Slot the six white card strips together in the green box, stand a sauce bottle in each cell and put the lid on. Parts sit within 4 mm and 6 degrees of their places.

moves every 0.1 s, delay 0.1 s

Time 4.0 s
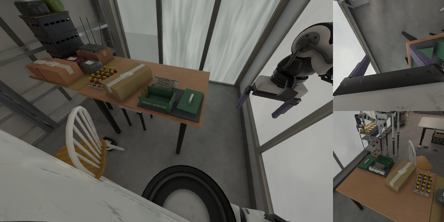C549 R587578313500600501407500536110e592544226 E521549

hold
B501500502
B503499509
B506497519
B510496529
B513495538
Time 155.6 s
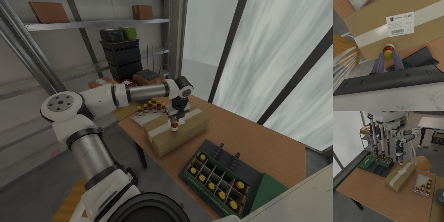C541 R516611348492599515589500545024e438550303 E479541

R534503450500495500500e519492513
R533504450499495500500e522507521
R532506451499495499500e526510523
R532510452499495499500e531503522
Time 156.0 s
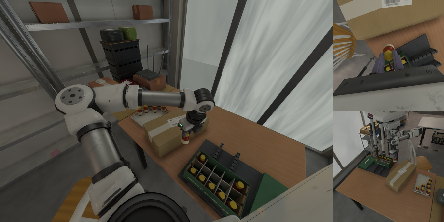C541 R529612328491599514586500552024e445549309 E479541

R530513454500495500500e536496521
R522516465500496500500e531498517
R514517479499497500500e521501512
R506512491
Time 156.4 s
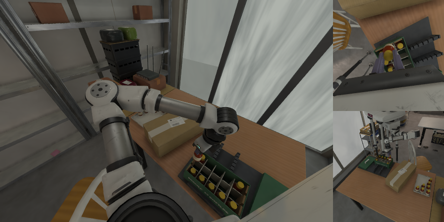C541 R541618309490599514582500557024e459549317 E479541

hold
hold
hold
hold
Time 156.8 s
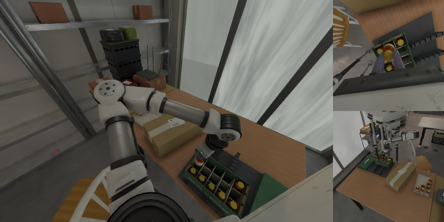C541 R543621307490599513581501558024e461550319 E479541

R501503501501500499500
R502506501
R501510501
R501514500
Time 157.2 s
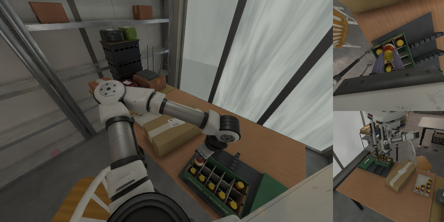C541 R543622307491599514581499559024e462550319 E479541

R500521500
R500526500
R500530500
R500532500
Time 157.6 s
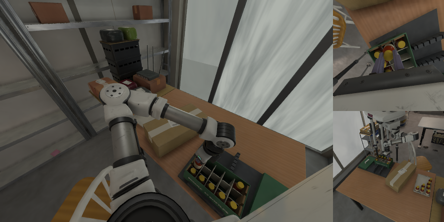C541 R543632307491599513581500559024e463554321 E479541

R500531500
R500528500
R500519500
R500510500
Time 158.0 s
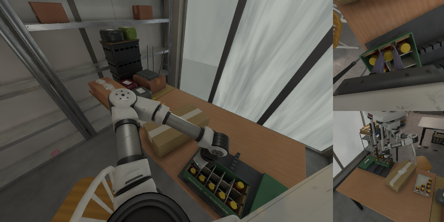C541 R543644307491599513581500558024e465560323 E479541

hold
R500501500
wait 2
R500501500500500500510
R500501500500500500508
hold
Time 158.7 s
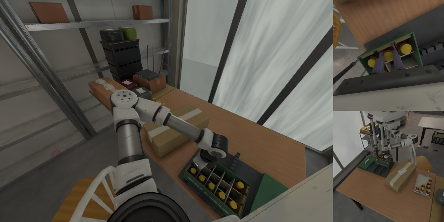C541 R543645308491599514581500558024e466561324 E479541

hold
hold
hold
R501493499
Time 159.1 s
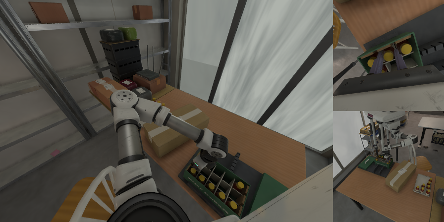C541 R543646308491599514581500558032e466561324 E479541

R502480497
R495470505500501500504
R483468520501502500500
R471473534501503501500
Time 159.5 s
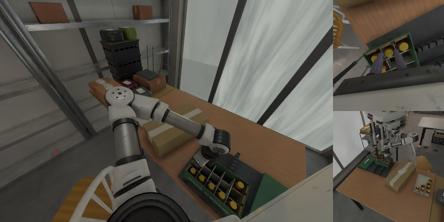C541 R542637309491599514582499558032e464557322 E479541

R464482541501504501500e455495473
R462489544501504501500
R461494545501504500500
R461495546501504501500
